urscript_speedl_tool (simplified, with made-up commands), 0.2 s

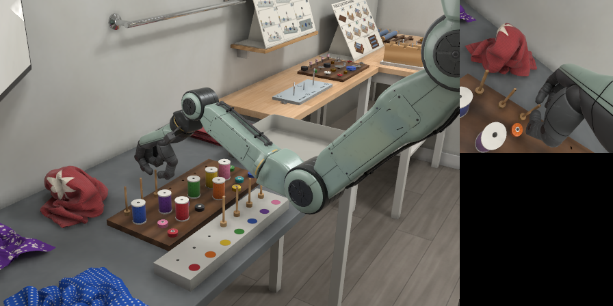R -188 627 1229, -4 100 3, -82 -5 57, 6, tips 22 38 129, 24 75 131, 8 52 89, -14 49 80. Base. Camera 701, 0 41 91, 100 -1 0

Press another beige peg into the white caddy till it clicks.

speedl(in_tool([0.000, 0.000, 0.000, 0.00, 0.00, 0.00]), a=5)
rq_move(247)
set_thumb([0.001, 0.012, 0.000])
set_index([-0.004, -0.019, 0.003])
set_middle([0.000, 0.000, 0.000])
set_ring([0.000, 0.000, 0.000])
set_base([0.000, 0.000, 0.00])
